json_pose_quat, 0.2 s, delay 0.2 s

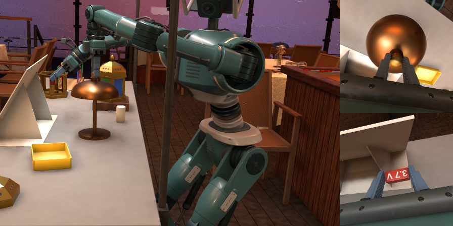R 523 -427 176, 72 -17 -67, -23 -97 0, 51. L 420 -141 241, -1 0 -100, 4 100 0, 26. Base. Camera 816 1340 485, -42 -88 -24, -91 41 6
{"right": {"position": [0.523, -0.427, 0.176], "rotation": [0.048, 0.908, -0.104, 0.403], "gripper": 0.051}, "left": {"position": [0.420, -0.141, 0.241], "rotation": [0.004, -0.021, -1.000, -0.002], "gripper": 0.026}, "base": [0.000, 0.000, 0.000]}

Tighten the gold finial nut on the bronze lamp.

{"right": {"position": [0.524, -0.427, 0.176], "gripper": 0.041}, "left": {"position": [0.421, -0.142, 0.242], "rotation": [0.002, -0.447, -0.895, 0.002], "gripper": 0.000}}
